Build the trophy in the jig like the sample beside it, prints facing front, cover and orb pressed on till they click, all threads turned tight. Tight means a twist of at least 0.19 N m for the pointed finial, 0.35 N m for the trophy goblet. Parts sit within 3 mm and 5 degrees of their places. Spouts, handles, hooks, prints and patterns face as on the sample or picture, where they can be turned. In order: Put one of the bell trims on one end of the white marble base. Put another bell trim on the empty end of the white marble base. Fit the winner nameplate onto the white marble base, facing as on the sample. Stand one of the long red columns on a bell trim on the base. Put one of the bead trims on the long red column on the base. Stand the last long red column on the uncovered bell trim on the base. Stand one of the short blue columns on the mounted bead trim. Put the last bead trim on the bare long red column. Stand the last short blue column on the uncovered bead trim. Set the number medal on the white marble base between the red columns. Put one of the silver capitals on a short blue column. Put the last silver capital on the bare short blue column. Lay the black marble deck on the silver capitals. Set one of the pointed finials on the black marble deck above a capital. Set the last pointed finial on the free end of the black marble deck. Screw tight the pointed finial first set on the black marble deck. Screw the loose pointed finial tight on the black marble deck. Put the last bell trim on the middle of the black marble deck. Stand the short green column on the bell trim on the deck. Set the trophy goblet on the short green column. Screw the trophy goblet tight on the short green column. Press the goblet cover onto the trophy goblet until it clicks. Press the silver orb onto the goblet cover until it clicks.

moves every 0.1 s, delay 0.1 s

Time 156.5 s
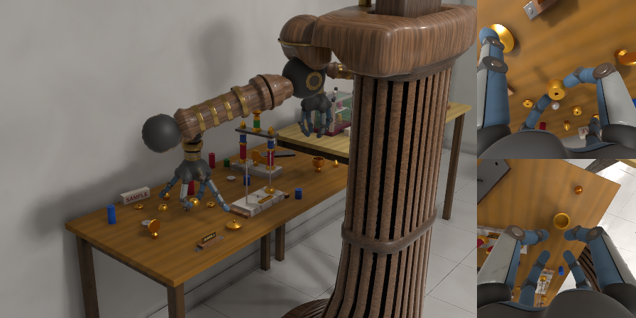C521 R581701859500600500537500407050t500465679i534500679m500534679r466500679e685639849 L459726734499600501459500409040t500531662i632500669m500471663r362500665e447628634

L535463519500506500500e488486524
L538465520500505499500e489489529
L539467521500505499500
L539469521500505499500
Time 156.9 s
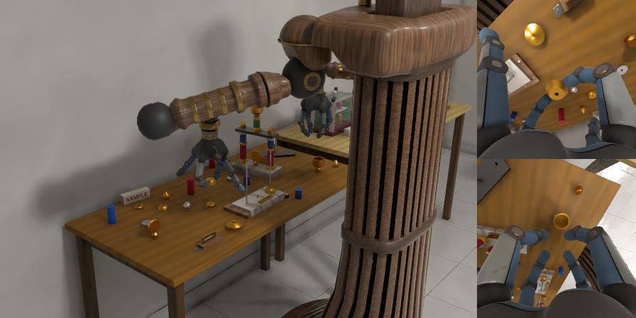C521 R581701859500600500537500407050t500465679i534500679m500534679r466500679e685639849 L475710743499600501452501412040t500531662i632500669m500471663r362500665e442622643

L540471521501505500500
L541472521501505500500
L540475521500505499500e496495547
L538479520500504499500e498495546
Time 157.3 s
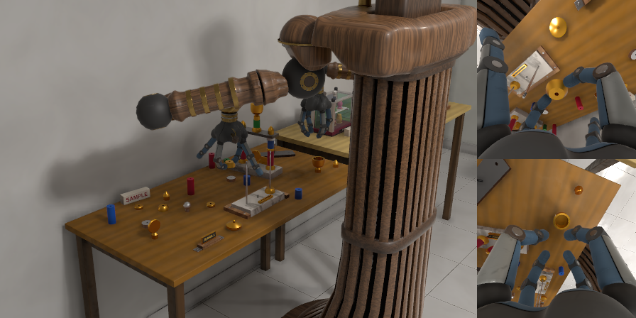C521 R581701859500600500537500407050t500465679i534500679m500534679r466500679e685639849 L492697753499600502446501416040t500531662i632500669m500471663r362500665e439620661

L532485517500503500500
L526492513501502500500
L517499508
L508504503500501499500
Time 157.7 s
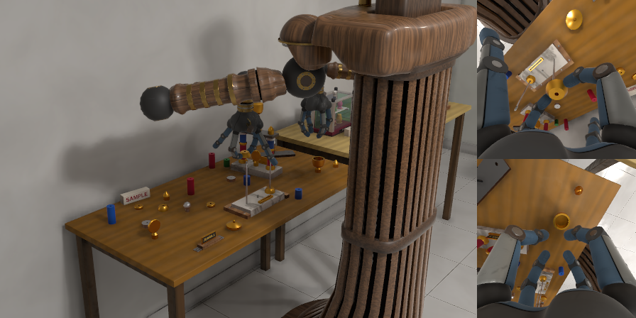C521 R582701859500600500537500407050t500465679i534500679m500534679r466500679e685638849 L505692761499600502442501418040t500531662i632500669m500471663r362500665e439618679

L502504500
hold
hold
hold
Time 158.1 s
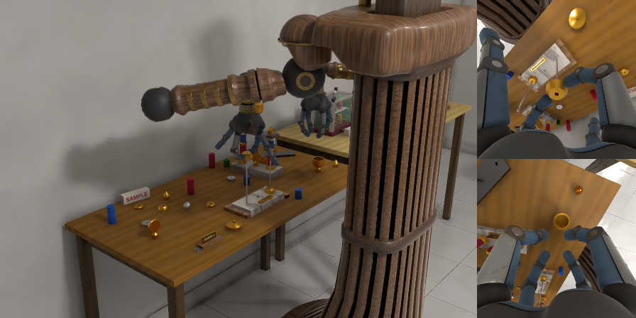C521 R581701859500600500537500407050t500465679i534500679m500534679r466500679e685638849 L506693762500600502442501419040t500531662i632500669m500471663r362500665e439620681

hold
Lt500498500m500503498
L500500498
hold
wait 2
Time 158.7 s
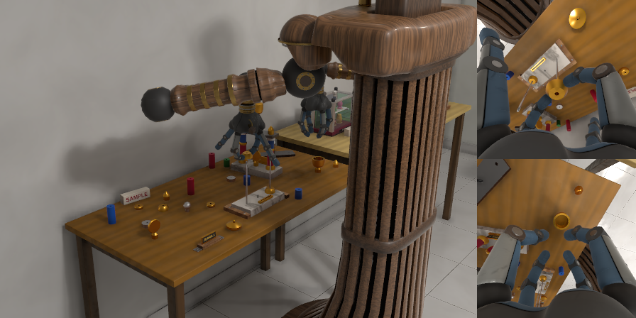C521 R582701859500600500537500407050t500465679i534500679m500534679r466500679e685638849 L506693761500600502442501419040t500531663i632500669m500472662r362500665e439620681

L500502498500500501500
L499505498499500501500
L499507498498500502500
L500508498498500502500
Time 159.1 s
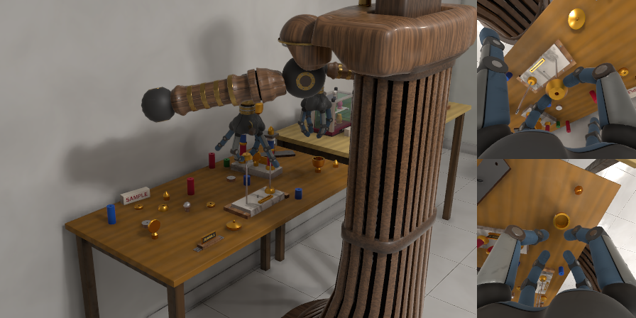C521 R582701859500600500537500407050t500465679i534500679m500534679r466500679e685638849 L506695761499600501442500419040t500531663i632500669m500472662r362500665e439620681

L500507498
L500506498
L500504498
L500503499
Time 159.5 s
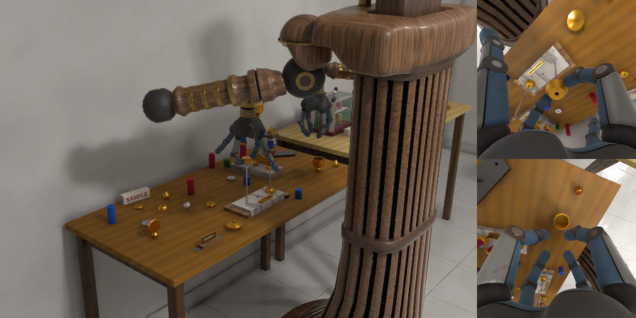C521 R582701859500600500537500407050t500465679i534500679m500534679r466500679e685638849 L506698761497600499442498419040t500531663i632500669m500472662r362500665e440621683

L500502499
hold
hold
hold
L500506499
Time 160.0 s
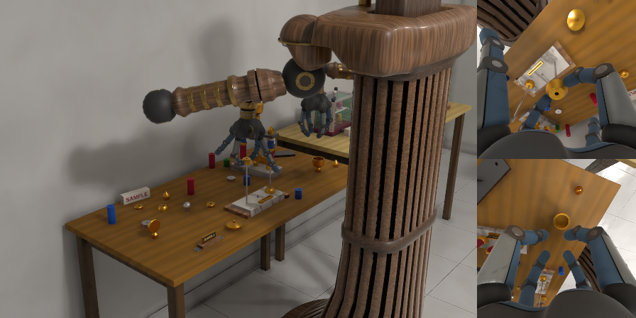C521 R582701859500600500537500407050t500465679i534500679m500534679r466500679e685638849 L506699761497600499442498419040t500531663i632500669m500472662r362500665e440622683

L500514499
L501523499e503510502
L501529500
L502532501
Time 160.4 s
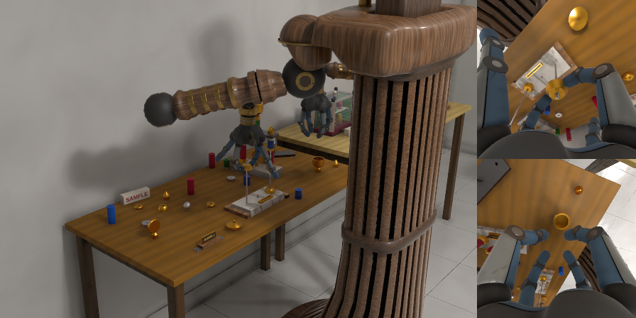C521 R582701859500600500537500407050t500465679i534500679m500534679r466500679e685639849 L506707761497600499442497419040t500531663i632500669m500472662r362500665e440625683

L502530500501500499500i505500496m500501500
L501523500503500494500t500499499i502500499
L500515499506500489500t500499500i501500500m500500501
L499510498507501486500
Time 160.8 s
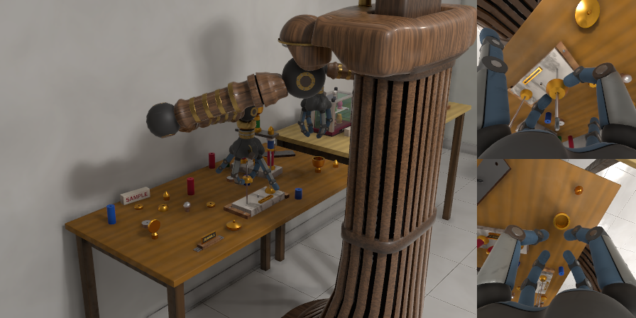C521 R581701859500600500537500407050t500465679i534500679m500534679r466500679e685639849 L507719762503600502442503419040t500532663i632500669m500472662r362500665e442632680

L499508498508502485500
L499508499508502484500m500500499
L499508499508502484500m500500499e508513461
L499508498508502485500t500499499e509513464
